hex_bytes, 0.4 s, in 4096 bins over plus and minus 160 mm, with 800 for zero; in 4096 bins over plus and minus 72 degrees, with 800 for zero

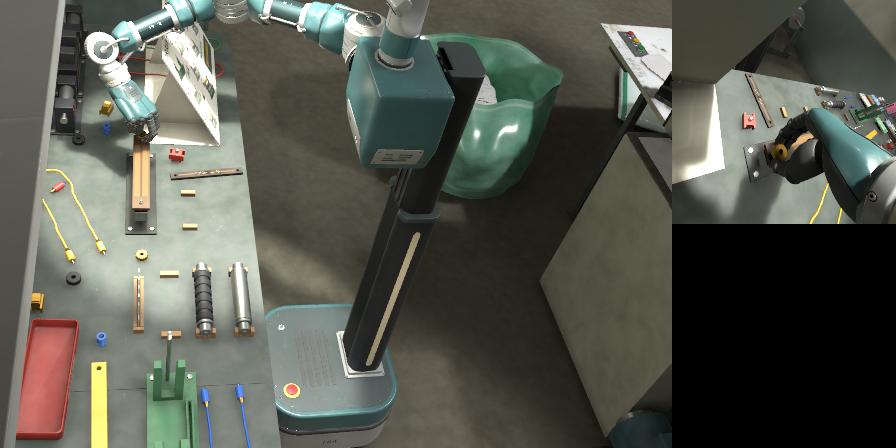R -233 1292 1459, 1 100 0, 84 -1 -55, 21, tips 15 26 124, 24 62 125, 6 62 125, -10 43 56, -22 42 51. Base. Camera 1389, 13 72 69, 98 -18 0

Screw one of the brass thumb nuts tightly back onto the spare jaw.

8037FA7F18037FB4F5A758007BF80280486D80280087D80680480081C800800800800800800
